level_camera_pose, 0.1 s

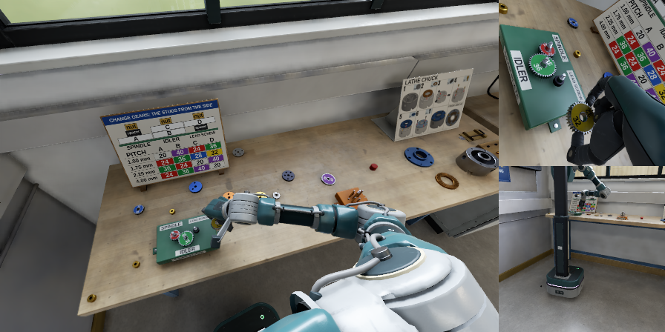R -107 662 276, 1 100 0, -84 1 55, 26, tips 16 19 107, 16 75 107, 6 45 63, -10 43 56, -22 42 51. Base. Head -25 51. Camera 1601, 0 78 62, 100 0 0
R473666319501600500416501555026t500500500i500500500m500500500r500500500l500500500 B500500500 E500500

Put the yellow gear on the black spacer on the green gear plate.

R462664319500600500422500563011t501514497i502487495m500499500r500499500l501500501
